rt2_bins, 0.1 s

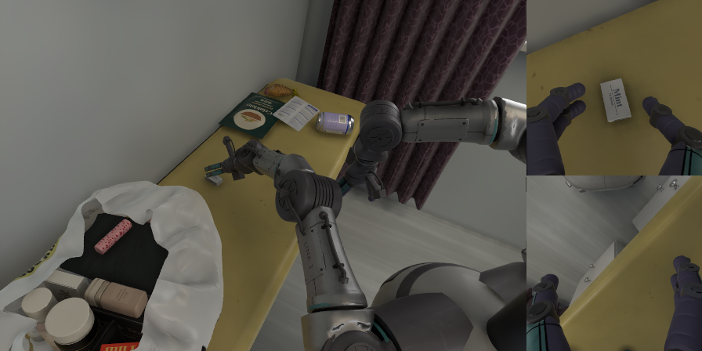R 274 33 190, 0 0 -100, 0 100 0, 83, tips 0 -50 96, 8 49 97, -8 49 97. L 567 217 50, 63 37 -69, 34 -92 -19, 43, tips 0 28 96, 8 -27 96, -8 -27 96. Camera -68 365 637, 68 -29 -68, -32 -94 9

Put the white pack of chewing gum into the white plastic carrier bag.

0 128 128 128 128 128 128 0 128 128 128 128 128 128 128 128 128 129 129 124 128 128 128 122 128 128 128 128 129 128 128 129 128
